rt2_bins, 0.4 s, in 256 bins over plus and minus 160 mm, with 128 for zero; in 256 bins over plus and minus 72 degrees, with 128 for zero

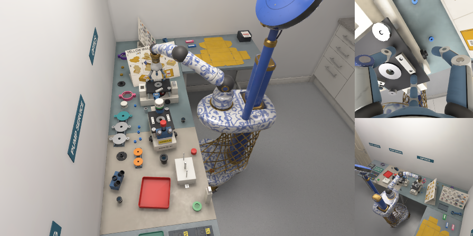R 474 -359 957, 0 3 -100, -87 -50 -1, 85, tips 0 -50 146, 43 25 147, -46 26 147. Base. Camera 505 1077 2093, -9 -66 -75, -99 13 0

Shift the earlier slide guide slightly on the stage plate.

0 127 135 150 128 127 133 135 128 137 128 120 124 128 136 124 128 128 128 128
